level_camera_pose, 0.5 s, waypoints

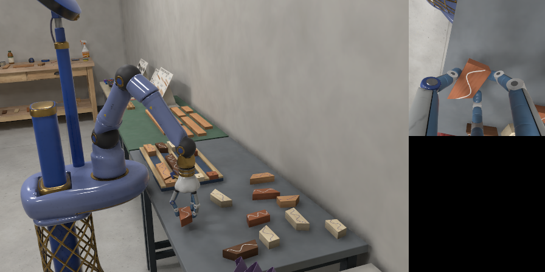R -84 743 1347, 0 100 0, 99 0 16, 50, tips 0 -41 151, 26 15 150, -24 15 150. Base. Camera 807, -1 32 95, 100 3 0
R479686587500600500599500516050t500500500i500500500m500500500 B500500500

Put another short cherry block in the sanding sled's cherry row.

R480675608500600501598500519035t500506499i498497499m502496499
